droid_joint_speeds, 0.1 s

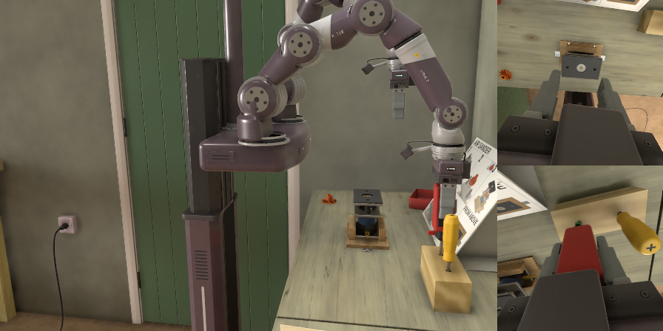R joints 4 41 16 92 0 31 -3, 488 -221 182, 0 0 -100, -2 -100 0, 46. L joints -19 13 5 109 1 50 15, 405 64 372, 3 -3 -100, -7 -100 2, 54. Torso joints 819. Base. Camera 289 -1278 518, -23 95 -22, 97 23 -3

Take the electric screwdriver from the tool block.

[0.01, -0.38, -0.20, 0.07, 0.04, 0.54, 0.40, 0.62, 0.12, -0.29, 0.21, 0.48, 0.28, -0.71, -0.91, 0.84, 0.000, 0.000, 0.000, 0.00]
